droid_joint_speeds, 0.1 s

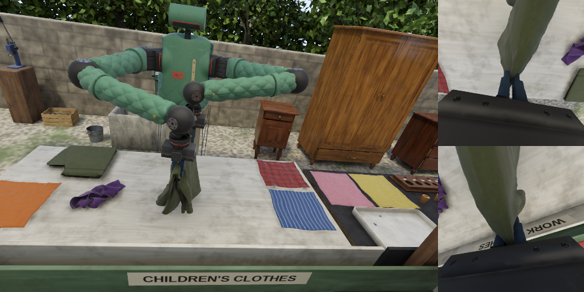R joints 91 18 -94 76 91 -86 -113, 910 23 1073, 0 0 -100, 17 98 0, 11. L joints 98 36 -99 111 94 -83 65, 711 59 1104, 0 0 -100, -17 -99 0, 7. Torso joints 763. Base. Camera 1568 56 1565, -86 13 -48, 8 99 12

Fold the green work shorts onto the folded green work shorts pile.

[0.00, 0.00, 0.00, 0.00, 0.00, 0.00, 0.00, 0.94, 0.00, 0.00, 0.00, 0.00, 0.00, 0.00, 0.00, 0.93, 0.000, 0.000, 0.000, 0.00]
